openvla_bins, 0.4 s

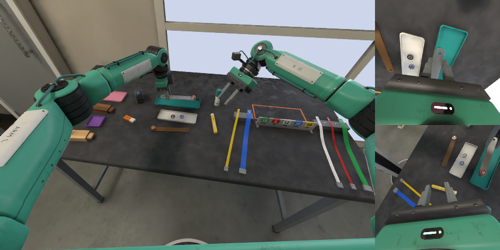R 150 -104 652, -58 73 36, -45 -66 61, 36. L -98 -150 808, 13 61 78, 8 -79 61, 24. Camera 564, 0 -68 -73

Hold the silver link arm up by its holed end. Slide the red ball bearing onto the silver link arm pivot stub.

128 128 128 128 128 128 83 126 136 166 130 136 133 0
